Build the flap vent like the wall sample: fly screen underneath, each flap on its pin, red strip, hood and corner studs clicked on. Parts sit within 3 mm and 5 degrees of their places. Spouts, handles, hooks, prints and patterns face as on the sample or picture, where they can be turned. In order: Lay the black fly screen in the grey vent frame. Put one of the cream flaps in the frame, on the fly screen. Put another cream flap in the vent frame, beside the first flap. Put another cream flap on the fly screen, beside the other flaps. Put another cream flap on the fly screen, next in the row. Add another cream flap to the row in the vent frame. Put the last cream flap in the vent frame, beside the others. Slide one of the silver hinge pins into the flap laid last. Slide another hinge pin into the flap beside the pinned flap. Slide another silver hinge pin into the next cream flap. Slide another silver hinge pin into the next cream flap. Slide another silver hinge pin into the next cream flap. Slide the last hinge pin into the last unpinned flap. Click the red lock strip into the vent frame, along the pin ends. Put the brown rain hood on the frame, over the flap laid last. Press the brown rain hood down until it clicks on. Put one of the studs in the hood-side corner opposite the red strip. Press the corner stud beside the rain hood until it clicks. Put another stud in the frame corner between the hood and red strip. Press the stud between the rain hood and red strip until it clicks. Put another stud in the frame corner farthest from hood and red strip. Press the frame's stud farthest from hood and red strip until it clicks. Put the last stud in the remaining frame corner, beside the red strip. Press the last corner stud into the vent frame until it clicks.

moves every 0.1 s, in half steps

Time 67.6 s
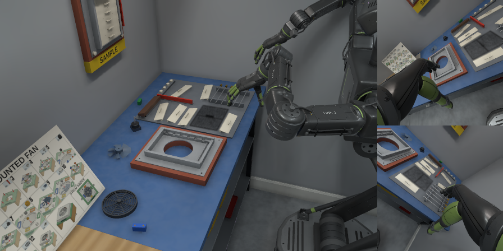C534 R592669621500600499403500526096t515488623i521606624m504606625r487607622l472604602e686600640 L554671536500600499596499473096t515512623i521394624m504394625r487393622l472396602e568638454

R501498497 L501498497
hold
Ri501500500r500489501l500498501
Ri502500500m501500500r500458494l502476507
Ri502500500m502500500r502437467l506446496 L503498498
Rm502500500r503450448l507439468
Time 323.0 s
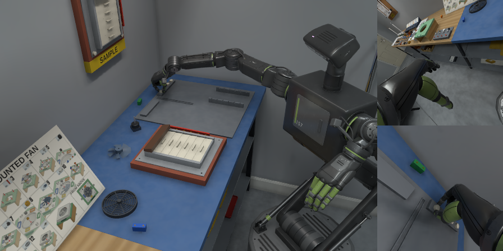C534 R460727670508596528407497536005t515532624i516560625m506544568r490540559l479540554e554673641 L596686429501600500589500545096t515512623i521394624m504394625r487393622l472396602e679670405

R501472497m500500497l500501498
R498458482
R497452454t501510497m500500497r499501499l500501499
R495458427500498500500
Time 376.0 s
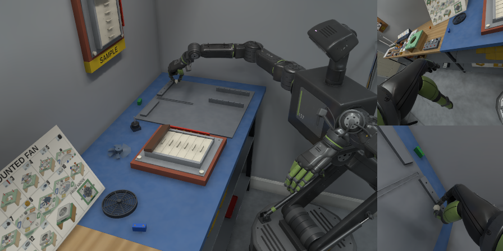C534 R482718678500595530401497511006t515532624i516560625m506545562r490542556l478542551e582674663 L586686445501600500595499531096t515512623i521394624m504394625r487393622l472396602e664670408

R541494399497468499500
R541496399497468499500
R540496400499468498500e534504511
R540496400499468498500e526508507 Le503498501
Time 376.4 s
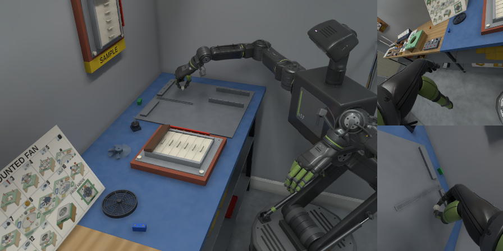C534 R491717657493595530401497487006t515532624i516560625m506545562r490543556l478542551e591674667 L587686445500600500595500531096t515512623i521394624m504394625r487393622l472396602e664671408

R540496400499468498500
R540496400498468501500
R541498402499468498500
R541496402499468498500
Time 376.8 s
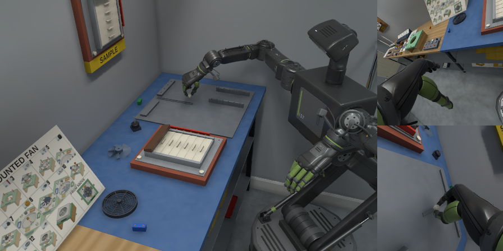C534 R500716635486595527407497464006t515532624i516560625m506545562r490543556l478542551e596674668 L587686445501600500595499531096t515512623i521394624m504394625r487393622l472396602e664670409

R538496401499468498500
R538496401499468498500
R539496403499468498500
R539494403500468500500
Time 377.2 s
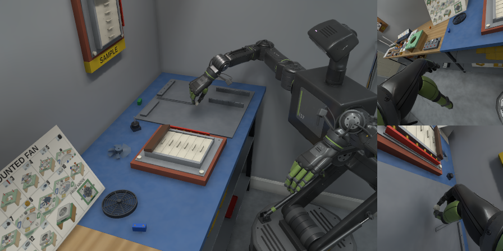C534 R509715614480595523418497442006t515532624i516560625m506545562r490543556l478542551e594674667 L587686445501600500595499531096t515512623i521394624m504394625r487393622l472396602e664670409

R539494403498468501500
R539496403497468499500
R539496403499468498500
R539496403500468500500
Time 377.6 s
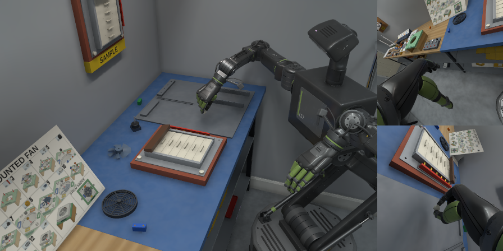C534 R518714593475595518435497424006t515532624i516560625m506545562r490543556l478542551e587673665 L587686445500600500595500531096t515512623i521394624m504394625r487393622l472396602e664670409

R538496404500468500500
R538496404499468498500
R539496403499470498500e433492467 Le500502500
R539498406500470500500
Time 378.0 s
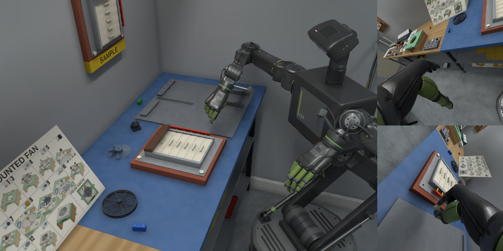C534 R526714571472595511454497411006t515532624i516560625m506545562r490543556l478542551e573673659 L587686445500600500595500531096t515512623i521394624m504394625r487393622l472396602e664670408

R535500410498470501500
R532510424499474498500
R520522451500484500500
R511526476500492500500
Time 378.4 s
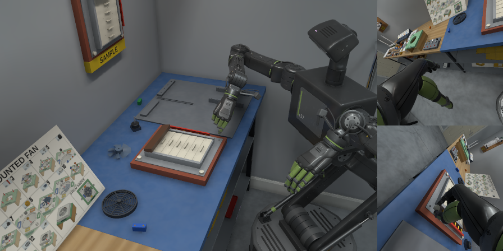C534 R533716555470595507471498404006t515532624i516560625m506545562r490543556l478542551e561672651 L586686444501600500595499531096t515512623i521394624m504394625r487393622l472396602e664670408

R505514492
hold
R498498501498500501500
hold
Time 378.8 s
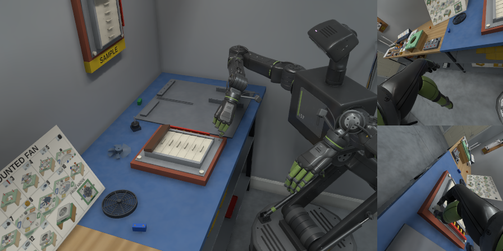C534 R533718554470595506473497404006t515532624i516560625m506545562r490543556l478542551e560673650 L586686445500600500595499531096t515512623i521394624m504394625r487393622l472396602e664670408

hold
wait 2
R498500504
hold
hold
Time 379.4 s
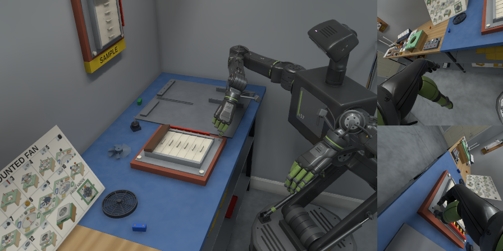C534 R533718554470595505473497404006t515532624i516560625m506545562r490543556l478542551e561673651 L586686445500600500595499531096t515512623i521394624m504394625r487393622l472396602e664670408

R500500500
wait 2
R500502500
R499506498499500498500
R497506499
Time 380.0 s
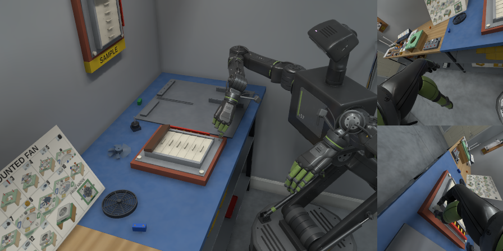C534 R533719554470595505473497404006t515532624i516560625m506545562r490543556l478542551e561673650 L586686445500600500595499531096t515512623i521394624m504394625r487393622l472396602e664670408

R494506499
hold
R497502499
hold
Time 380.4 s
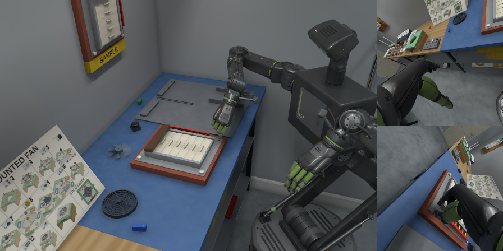C534 R532720554470595505473497404006t515532624i516560625m506545562r490543556l478542551e560674650 L586686445500600500595499531096t515512623i521394624m504394625r487393622l472396602e664670408

R500500500
hold
hold
R497502499
R494506499
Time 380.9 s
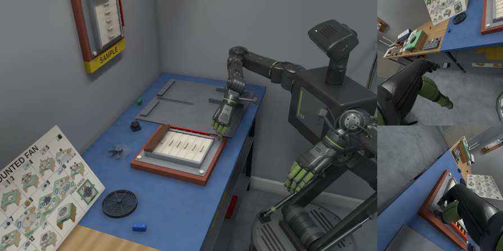C534 R532721554471595505473497404006t515532624i516560625m506545562r490543556l478542551e560674650 L586686445500600500595499531096t515512623i521394624m504394625r487393622l472396602e664670408

R494506499
R494504499
hold
R497502499
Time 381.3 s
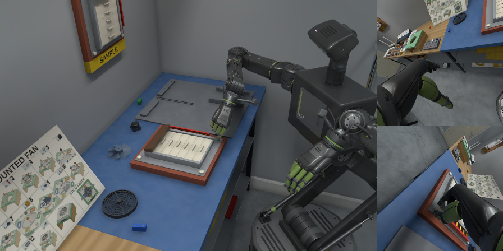C534 R531722553470595505473497404006t515532624i516560625m506545562r490543556l478542551e560674650 L586686445500600500595499531096t515512623i521394624m504394625r487393622l472396602e664670408

R498502501
R500502500
R501504502
R501504502t502511497i502490497
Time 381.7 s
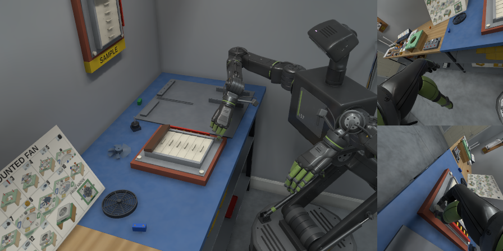C534 R531723553471595505473497404006t515532624i516559625m506545562r490543556l478542551e560675650 L586686445500600500595499531096t515512623i521394624m504394625r487393622l472396602e664670408

R501504502
R500504500
hold
hold
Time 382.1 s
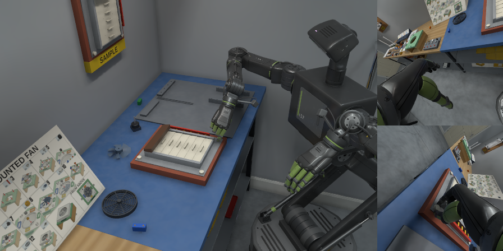C534 R531723553471595505473497404006t516532624i516560626m506545562r490543556l478542551e560675650 L586686445500600500595499531096t515512623i521394624m504394625r487393622l472396602e664670408

hold
Rt500505499i500494499
R500500500t499500500i500499500
R500496500t500498500i500502500
R501492502t500496500i500504500
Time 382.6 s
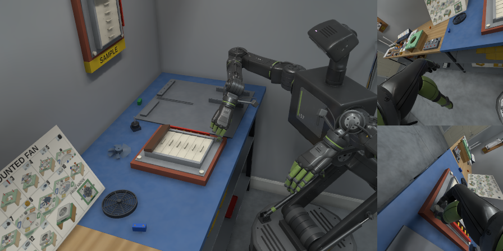C534 R531723553471595505473497404008t515530624i516561626m506545562r490543556l478542551e560675650 L586686445500600500595499531096t515512623i521394624m504394625r487393622l472396602e664670408

R500486500t501495500i500507500m500500502r500499502l500499501
R501482502501500497500t500496500i499506499m500497504r500497503l500500503
R502484511502502489500t499499500m500499505r500498506l500499504
R503488519505502482500t499500500i499501500m500498508r500499504
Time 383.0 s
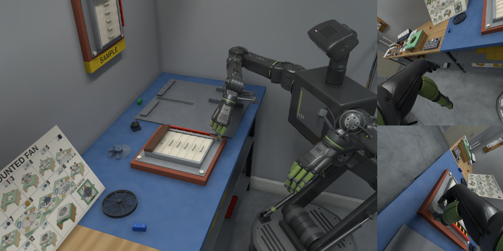C534 R531720554474596506472498404015t516526624i516567625m506543566r490540559l478541554e560674650 L586686445500600500595499531096t515512623i521394624m504394625r487393622l472396602e664670408

R504494521506502480500m500500506l501498504
R504500521504502481500m500500503r500500502
R503506512501500487500m500500502r500500502l501499503
R501512504m500500502r500500502
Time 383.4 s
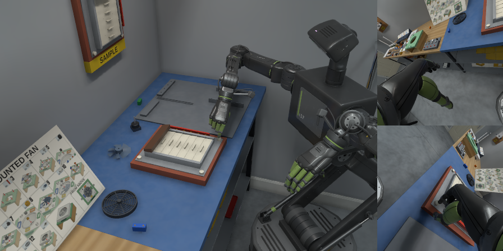C534 R532720558486599509472504404015t515526624i515568626m506543571r490540563l479539558e561673651 L586686445500600500595499531096t515512623i521394624m504394625r487393622l472396602e664670408

R501518502502500499500r500500502l500500502e501500497
R501524502m500501502r500500502l500500501e498498497
R501528504r500500502
R502534506
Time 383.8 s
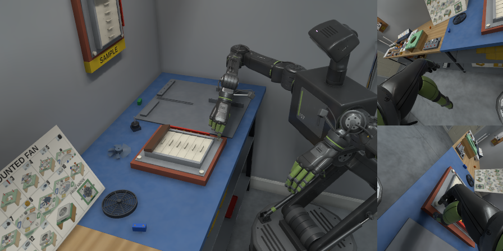C534 R532721557485599507472503404013t515526624i515565625m506543574r490540565l478539560e561672651 L587686444500600500595500531096t515512623i521394624m504394625r487393622l472396602e664670408

R502540506
R503544508i500504501
R504546509
R505546511i500507503
